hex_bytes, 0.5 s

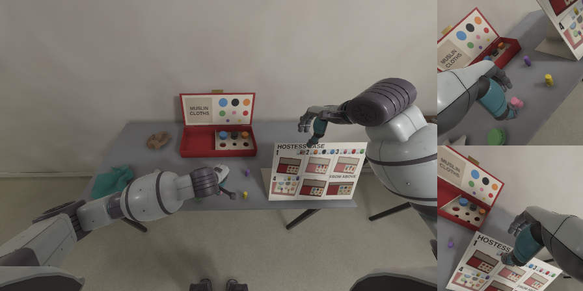R 346 399 414, 0 100 3, 6 -3 100, 59, tips 21 18 153, 30 98 155, 5 98 155. L 10 645 328, 0 100 0, -32 0 -95, 56, tips 21 -20 153, 30 -96 155, 6 -96 155. Base. Head 0 48. Camera 732, 0 74 67, 100 0 0

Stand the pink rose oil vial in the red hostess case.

8008008008008008007F38008008008008008008008008007F47F4954800800800A8F8037B47F47FF83D7F3800835800800800800800800
